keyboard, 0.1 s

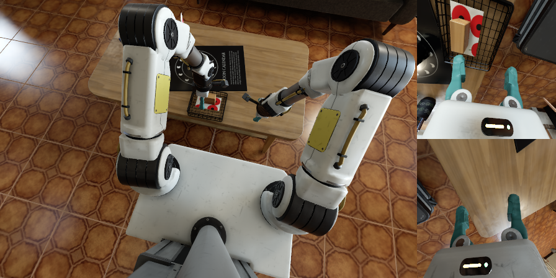R 219 721 414, 0 91 42, 23 -41 88, 72. L -20 713 468, 0 100 0, -20 0 -98, 72. Camera 848, 0 93 36, 100 0 0

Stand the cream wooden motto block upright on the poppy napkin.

esc
